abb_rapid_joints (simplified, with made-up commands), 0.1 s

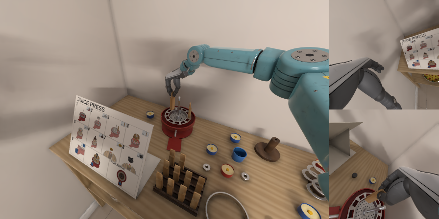R joints 110 39 -110 67 106 -49 -2, 645 -258 1103, -1 1 -100, 90 44 0, 4, tips 16 36 124, 21 54 125, 4 55 125. L joints 82 69 -30 111 79 -107 31, 430 386 1268, 0 0 -100, -100 0 0, 96, tips 15 12 123, 21 -106 124, 4 -106 125. Torso joints 359. Base. Head -20 37. Camera 133 -30 1429, 75 -27 -60, -34 -94 0
T_ROB_R: MoveAbsJ [110.1,39.4,-109.7,67.0,106.3,-48.7,-1.6], v10, fine, tool0;
T_ROB_R: g_MoveTo 3.7;
T_ROB_R: Set_thumb [15.6,36.0,123.8];
T_ROB_R: Set_index [20.9,54.4,124.9];
T_ROB_R: Set_middle [3.8,55.0,124.9];
T_ROB_L: MoveAbsJ [82.4,69.1,-29.9,110.8,79.0,-106.6,31.3], v10, fine, tool0;
T_ROB_L: g_MoveTo 96.0;
T_ROB_L: Set_thumb [15.2,12.0,123.1];
T_ROB_L: Set_index [21.2,-105.7,124.2];
T_ROB_L: Set_middle [4.1,-106.2,125.3];
Set_torso [358.5];
Set_base [0.0,0.0,0.0];
Set_head [-20.0,37.2];

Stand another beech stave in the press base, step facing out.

T_ROB_R: MoveAbsJ [107.7,30.8,-112.2,49.1,105.5,-48.8,5.0], v800, fine, tool0;
T_ROB_R: g_MoveTo 0.0;
T_ROB_R: Set_thumb [16.5,44.6,121.2];
T_ROB_R: Set_index [20.4,47.7,122.3];
T_ROB_R: Set_middle [4.1,52.0,123.7];
T_ROB_L: MoveAbsJ [82.2,69.2,-29.9,110.8,79.1,-106.4,31.4], v10, fine, tool0;
Set_base [0.0,-0.1,0.0];
